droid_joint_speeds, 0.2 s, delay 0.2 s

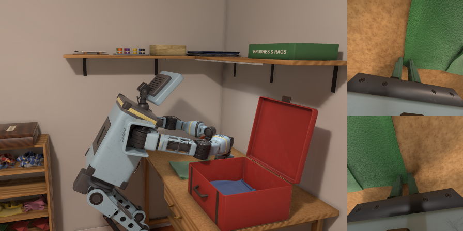R joints 107 14 -83 57 -98 91 -47, 615 -118 14, -12 0 -99, 99 -2 -12, 15. L joints 107 17 -83 62 82 -91 -45, 605 124 14, -10 0 -99, -99 1 10, 15. Torso joints 368. Base. Camera -195 -1768 767, 27 94 -21, 96 -28 2

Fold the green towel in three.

[0.01, -0.12, 0.00, -0.26, 0.06, 0.10, -0.13, 0.95, 0.00, -0.09, 0.01, -0.19, 0.07, -0.09, -0.10, 0.95, 0.000, 0.000, 0.000, 0.00]
